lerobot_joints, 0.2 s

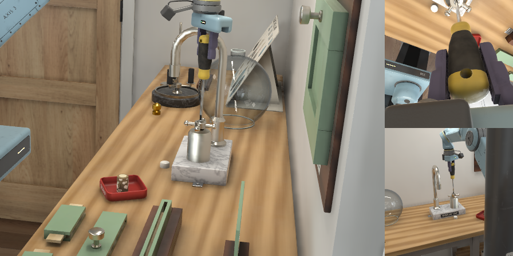R joints 0 39 7 55 -39 106 -68, 666 34 1140, -1 -2 -100, 65 -76 1, 31. Torso joints 509. Base. Camera 791 -1356 1415, -9 94 -32, 99 12 6
{"j1.pos": -0.3, "j2.pos": 38.9, "j3.pos": 7.3, "j4.pos": 54.7, "j5.pos": -39.3, "j6.pos": 106.1, "j7.pos": -68.0, "grip.pos": 43, "t1.pos": 509.0, "forward.pos": 0.0, "left.pos": 0.0, "turn_left.pos": 0.0}

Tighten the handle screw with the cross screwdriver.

{"j1.pos": -1.8, "j2.pos": 40.3, "j3.pos": 4.0, "j4.pos": 52.9, "j5.pos": -37.2, "j6.pos": 106.8, "j7.pos": -53.1, "grip.pos": 0, "t1.pos": 508.7, "forward.pos": -0.1, "left.pos": 0.0, "turn_left.pos": 0.0}
